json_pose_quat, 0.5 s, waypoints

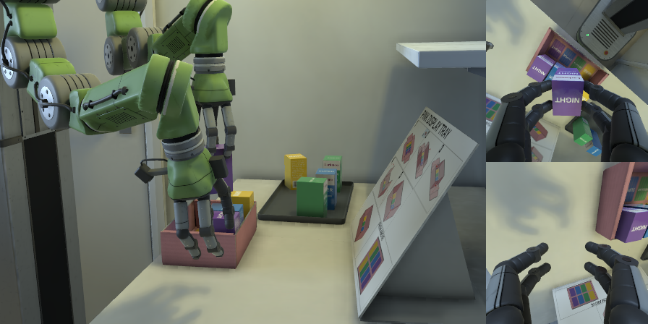R 490 -384 107, 15 27 -95, -2 96 27, 56, tips 19 -36 146, 18 36 147, -18 37 147, -18 -36 146. L 425 -160 200, 0 1 -100, -60 80 1, 41, tips 18 29 146, 18 -28 146, -18 -28 146, -18 29 146. Base. Camera 745 -1184 405, -24 95 -21, 97 24 -2
{"right": {"position": [0.490, -0.384, 0.107], "rotation": [0.076, 0.000, 0.988, 0.138], "gripper": 0.056, "thumb": [0.019, -0.036, 0.146], "index": [0.018, 0.036, 0.147], "middle": [-0.018, 0.037, 0.147], "ring": [-0.018, -0.036, 0.146]}, "left": {"position": [0.425, -0.160, 0.200], "rotation": [0.001, -0.315, 0.949, 0.006], "gripper": 0.041, "thumb": [0.018, 0.029, 0.146], "index": [0.018, -0.028, 0.146], "middle": [-0.018, -0.028, 0.146], "ring": [-0.018, 0.029, 0.146]}, "base": [0.000, 0.000, 0.000]}

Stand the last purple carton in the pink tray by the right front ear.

{"right": {"rotation": [0.072, 0.000, 0.988, 0.137], "gripper": 0.057, "thumb": [0.019, -0.036, 0.147], "ring": [-0.018, -0.036, 0.147]}, "left": {"position": [0.387, -0.229, 0.186], "rotation": [0.001, -0.028, 1.000, 0.002], "gripper": 0.026, "thumb": [0.018, 0.024, 0.145], "index": [0.018, -0.019, 0.144], "middle": [-0.018, -0.020, 0.144], "ring": [-0.018, 0.020, 0.144]}}
